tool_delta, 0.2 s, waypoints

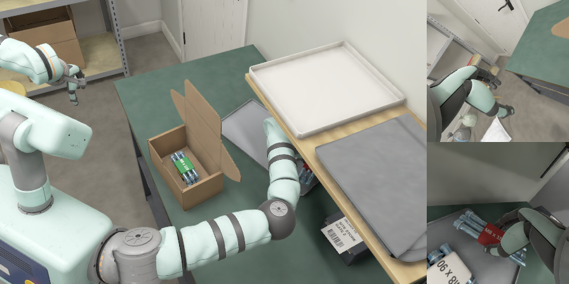R 309 964 718, 20 95 23, 84 -5 -54, 38, tips 12 15 105, 18 65 106, 4 65 106. L -354 733 778, 0 100 0, -1 0 -100, 50, tips 13 -8 105, 18 -71 106, 4 -70 105. Base. Camera 1856, 1 77 64, 100 -1 0

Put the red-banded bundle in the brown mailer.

R441504475506499468485t503534488i498476493m500487497 L500500500500500500499t500500500i500500500m500500500 B500500500
